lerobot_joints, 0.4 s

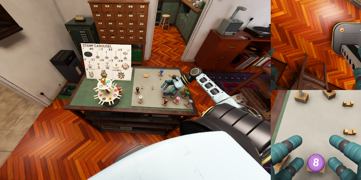R joints -21 53 23 91 101 -82 6, 391 -408 85, 28 65 -70, 92 -39 0, 36, tips 18 -26 131, 19 26 131, -19 26 131, -19 -26 131. L joints 37 130 -21 113 -53 97 -85, 292 449 399, 0 0 -100, 0 -100 0, 112, tips 19 66 131, 19 -66 131, -19 -66 131, -19 66 131. Torso joints 749. Base. Head -26 52. Camera 119 -33 622, 55 -27 -79, -44 -90 0
{"right_j1.pos": -21.2, "right_j2.pos": 53.3, "right_j3.pos": 23.4, "right_j4.pos": 91.2, "right_j5.pos": 100.9, "right_j6.pos": -81.9, "right_j7.pos": 6.3, "right_grip.pos": 32, "right_thumb_x.pos": 18.5, "right_thumb_y.pos": -26.2, "right_thumb_z.pos": 131.1, "right_index_x.pos": 18.6, "right_index_y.pos": 26.1, "right_index_z.pos": 130.7, "right_middle_x.pos": -18.6, "right_middle_y.pos": 25.9, "right_middle_z.pos": 130.8, "right_ring_x.pos": -18.6, "right_ring_y.pos": -26.3, "right_ring_z.pos": 130.9, "left_j1.pos": 37.0, "left_j2.pos": 129.5, "left_j3.pos": -20.9, "left_j4.pos": 113.0, "left_j5.pos": -52.9, "left_j6.pos": 96.9, "left_j7.pos": -84.8, "left_grip.pos": 100, "left_thumb_x.pos": 18.6, "left_thumb_y.pos": 66.1, "left_thumb_z.pos": 131.0, "left_index_x.pos": 18.6, "left_index_y.pos": -66.1, "left_index_z.pos": 131.0, "left_middle_x.pos": -18.6, "left_middle_y.pos": -66.1, "left_middle_z.pos": 131.0, "left_ring_x.pos": -18.6, "left_ring_y.pos": 66.1, "left_ring_z.pos": 131.0, "t1.pos": 749.3, "forward.pos": 0.0, "left.pos": 0.0, "turn_left.pos": 0.0, "pan.pos": -25.9, "tilt.pos": 52.5}

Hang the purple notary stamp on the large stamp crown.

{"right_j1.pos": -21.3, "right_j2.pos": 53.2, "right_j3.pos": 23.6, "right_j4.pos": 91.2, "right_j5.pos": 100.9, "right_j6.pos": -81.9, "right_j7.pos": 6.3, "right_grip.pos": 21, "right_thumb_x.pos": 18.5, "right_thumb_y.pos": -19.1, "right_thumb_z.pos": 130.6, "right_index_x.pos": 18.6, "right_index_y.pos": 19.2, "right_index_z.pos": 130.2, "right_middle_x.pos": -18.6, "right_middle_y.pos": 18.5, "right_middle_z.pos": 130.3, "right_ring_x.pos": -18.6, "right_ring_y.pos": -18.9, "right_ring_z.pos": 130.3, "left_j1.pos": 37.0, "left_j2.pos": 129.5, "left_j3.pos": -20.9, "left_j4.pos": 113.0, "left_j5.pos": -52.9, "left_j6.pos": 97.0, "left_j7.pos": -84.8, "left_grip.pos": 100, "left_thumb_x.pos": 18.6, "left_thumb_y.pos": 66.1, "left_thumb_z.pos": 131.0, "left_index_x.pos": 18.6, "left_index_y.pos": -66.1, "left_index_z.pos": 131.0, "left_middle_x.pos": -18.6, "left_middle_y.pos": -66.1, "left_middle_z.pos": 131.0, "left_ring_x.pos": -18.6, "left_ring_y.pos": 66.1, "left_ring_z.pos": 131.0, "t1.pos": 749.3, "forward.pos": 0.0, "left.pos": 0.0, "turn_left.pos": 0.0, "pan.pos": -25.8, "tilt.pos": 52.5}
